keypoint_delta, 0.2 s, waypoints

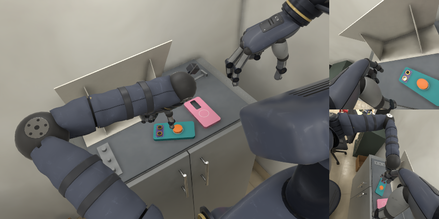R 159 371 431, 1 100 0, -100 1 1, 77, tips 15 1 124, 24 93 125, 6 93 126, -10 40 66, -22 39 59. L -90 585 513, 0 100 3, 86 1 -51, 54, tips 15 0 124, 15 -94 125, 6 -43 74, -9 -40 66, -21 -39 59. Base. Camera 739, -9 72 69, 99 12 0

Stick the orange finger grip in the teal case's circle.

done
